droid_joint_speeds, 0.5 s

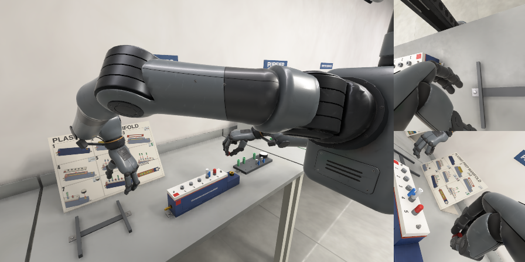R joints 27 41 -58 126 9 -47 30, 487 57 157, 36 23 -90, 53 75 40, 3, tips 17 37 123, 24 56 124, 6 56 124, -13 41 57. L joints 80 86 -110 65 -53 73 22, 526 515 133, 37 24 -90, 67 60 44, 72, tips 17 -2 124, 28 -91 125, 6 -91 125, -13 -41 67. Torso joints 727. Base. Camera -87 522 491, 84 -44 -30, -47 -88 -2

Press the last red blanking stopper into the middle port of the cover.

[0.62, -0.88, -0.16, -0.59, 0.44, -0.78, 0.16, 1.00, 0.000, 0.004, -0.002, 0.000, -0.003, 0.000, 0.000, -0.002, 0.000, 0.000, 0.002, -0.002, -0.01, -0.01, 0.00, -0.01, 0.01, -0.01, 0.00, 0.25, 0.000, 0.000, 0.000, 0.000, 0.000, 0.000, 0.000, 0.000, 0.000, 0.000, 0.000, 0.000, 0.004, 0.000, 0.000, 0.000]
